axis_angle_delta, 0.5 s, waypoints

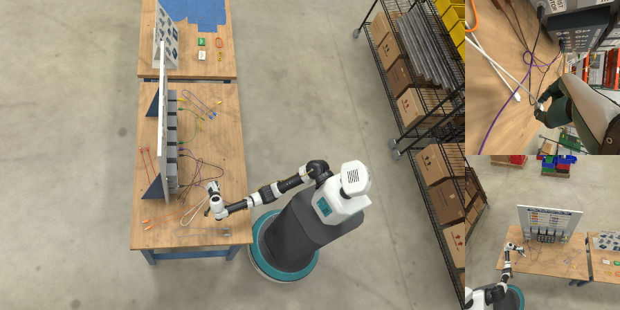R 455 -430 90, -64 -22 -74, 34 -94 -2, 3, tips 15 33 124, 17 57 126, 7 45 63, -10 41 56, -22 41 51. Base. Camera 900 166 1968, -30 -36 -88, -88 45 12

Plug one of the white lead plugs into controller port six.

position: 3.0 -8.3 6.6; rotation: 0.05 0.39 0.92 27.2; gripper: 0.0; thumb: 0.1 1.4 -0.4; index: 0.1 -1.4 -0.5; middle: 0.0 0.0 0.0; ring: 0.0 0.2 -0.1; little: 0.1 -0.1 0.0
base: 0.0 0.0 0.0
